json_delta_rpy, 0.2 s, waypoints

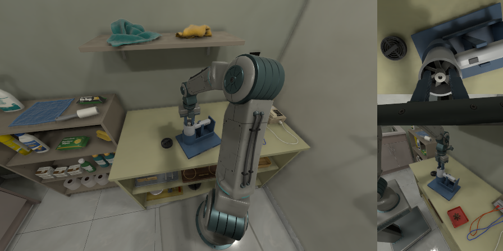R 528 -12 1004, 0 0 -100, -1 -100 0, 29. Camera 3 129 1523, 69 -18 -70, -25 -97 0

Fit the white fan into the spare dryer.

{"arm": {"position": {"x": 0.5, "y": 5.5, "z": 18.4}, "rotation": {"roll": 0.0, "pitch": 0.0, "yaw": -14.5}}}
